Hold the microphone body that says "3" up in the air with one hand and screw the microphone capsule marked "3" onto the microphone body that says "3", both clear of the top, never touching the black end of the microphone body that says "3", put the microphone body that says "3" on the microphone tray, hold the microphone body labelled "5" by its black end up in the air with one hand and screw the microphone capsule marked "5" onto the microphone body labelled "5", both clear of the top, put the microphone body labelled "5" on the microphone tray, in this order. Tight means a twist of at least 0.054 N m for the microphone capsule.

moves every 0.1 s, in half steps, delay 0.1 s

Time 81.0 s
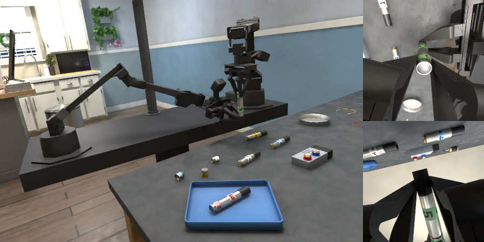C517 R548569462564527428575499566019 L547547466501600499468501595019

L504478490493636499500
L504478490493638499500
L504478490493640499500
L504478490494638497500
L504478490494638497500
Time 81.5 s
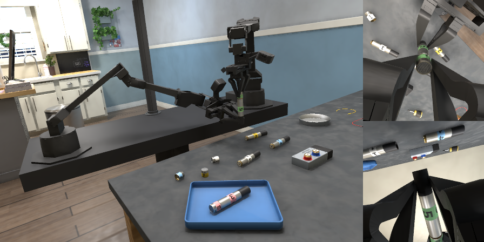C517 R548569462564527428575499566019 L547547466500600498560501580019

L504478490494638497500
L504478490494640497500
L504478490494640497500
L504478490494640497500
L504478490494638497500
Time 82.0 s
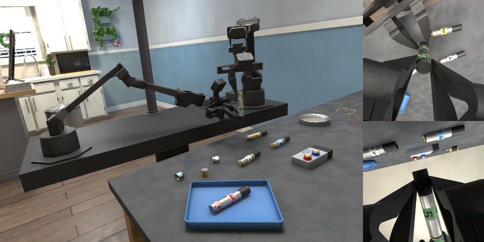C517 R548569462564526428575499566019 L547547466500600498600500492019

L506478491494638497500
L506478491494638497500
L506478491494640497500
L506478491494640497500
L506478491494640497500
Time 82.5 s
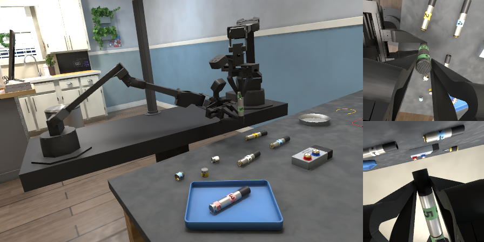C517 R548569462564526428575499566019 L547547466500600498546498411019

L503478491494638497500
L503478491494638497500
L503480491494638497500
L503480491493640499500
L503480491493640499500
